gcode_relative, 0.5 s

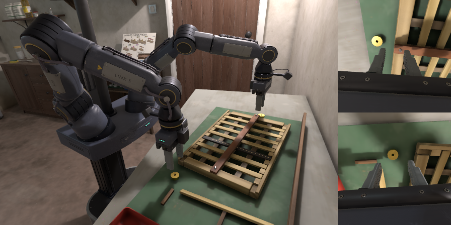R 501 -164 86, 1 0 -100, -10 100 0, 51. L 628 304 90, 1 0 -100, -2 -100 0, 36. Base. Camera 804 -558 506, -55 70 -46, 81 58 -9

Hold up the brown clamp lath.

T1 G91 G1 X13.6 Y14.2 Z13.5 A0.1 B0.2 C-58.0 S59.7
T2 G91 G1 X-9.1 Y-141.1 Z11.9 A0.1 B0.4 C-61.6 S35.7
